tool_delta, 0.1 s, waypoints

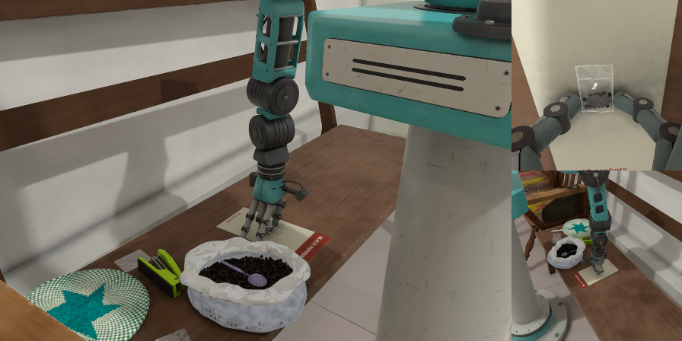R 34 528 845, 0 100 -1, -58 0 -81, 24, tips 0 -20 122, 19 79 115, 0 19 123, -19 79 115. Camera 546, 0 42 91, 100 0 0

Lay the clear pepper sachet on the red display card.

R500500501500500500485t500501500i500500500m500499500r500500500
